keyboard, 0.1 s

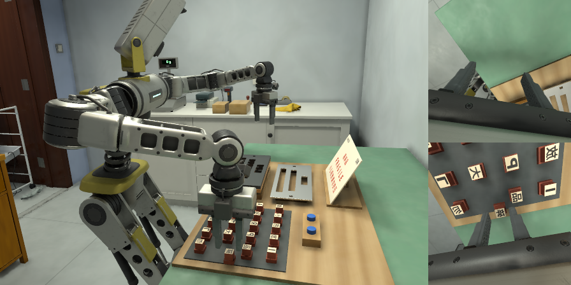R 13 390 594, 0 100 0, 96 0 -27, 33. L 198 295 1337, 0 100 0, 56 0 -83, 80. Base. Camera 448, -1 28 96, 100 5 0

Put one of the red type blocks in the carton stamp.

R> f6
